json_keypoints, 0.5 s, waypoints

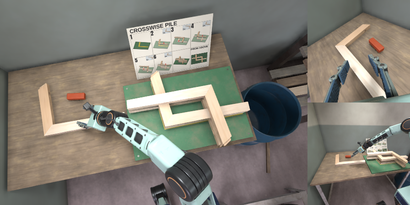R 636 381 128, 39 62 -68, 85 -53 0, 64. Base. Camera 343 104 1061, 28 -6 -96, -26 -97 -2
{"arm": {"points": [589.1, 307.4, 210.1, 600.3, 403.8, 127.9, 671.3, 359.0, 128.0]}, "base": [0.0, 0.0, 0.000]}

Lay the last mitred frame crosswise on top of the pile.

{"arm": {"points": [628.9, 399.7, 126.4, 594.2, 489.6, 43.4, 677.9, 483.0, 43.8]}, "base": [-0.1, 0.0, 0.000]}
